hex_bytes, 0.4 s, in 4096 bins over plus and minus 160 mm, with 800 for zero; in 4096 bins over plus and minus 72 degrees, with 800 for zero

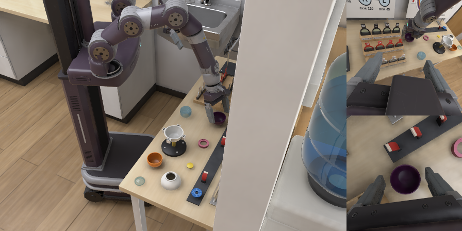R 194 1016 1101, 23 94 -26, -73 -1 -68, 88. L 67 819 1369, 46 54 -71, -79 -11 -60, 94. Base. Camera 1062, 0 68 73, 100 1 0

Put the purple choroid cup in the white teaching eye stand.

7F980680B800800800105800800800800800800000800800800
